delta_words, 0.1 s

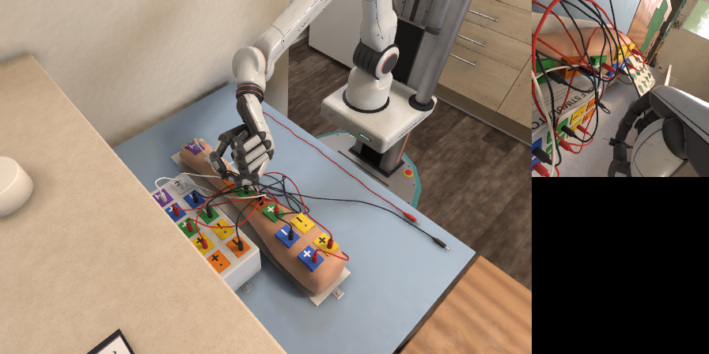R -121 628 497, -67 25 -70, 74 18 -64, 0, tips 24 53 154, 29 78 156, 9 64 89, -14 61 80, -31 60 72. Base. Camera 860, -3 79 62, 100 3 0

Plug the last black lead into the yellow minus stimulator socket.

R left 4 down 6 near 56 tipnear 6 cw 5 tipright 5 open 1t503517491i500484490m500500500r499500500l501499501 B500500500
